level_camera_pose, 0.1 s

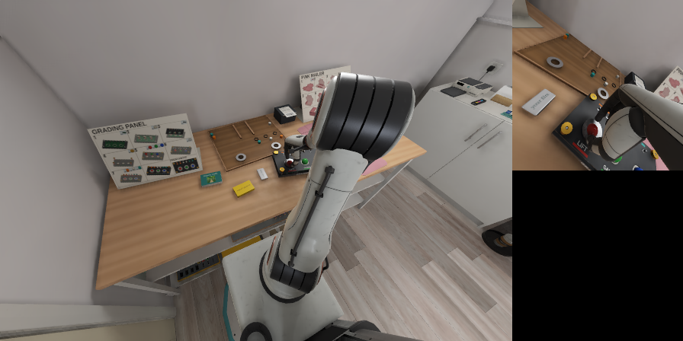R 181 668 608, 1 100 -1, -34 2 94, 20, tips 22 39 175, 21 99 178, 9 62 105, -14 57 94, -30 55 84. Base. Camera 732, 0 78 63, 100 0 0
R545667402501600499466502594020t500500500i500500500m500500500r500500500l500500500 B500500500

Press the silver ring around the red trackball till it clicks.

R545671401500600500465500594002t502525494i505471492m500499496r500500496l501500496
